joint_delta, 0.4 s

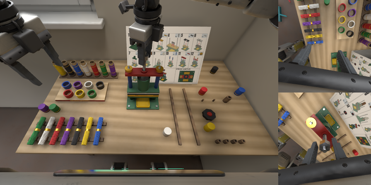R joints 98 17 -89 89 -82 93 11, 441 -20 279, 0 0 -100, 88 -47 0, 39. L joints 102 67 -85 124 -76 101 -51, 344 259 309, -1 0 -100, 94 -33 -1, 70. Torso joints 433. Base. Head 0 55. Camera 112 0 535, 57 0 -82, 0 -100 0

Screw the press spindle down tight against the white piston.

R494498506499494505127500 L499500499501498498500500 T501
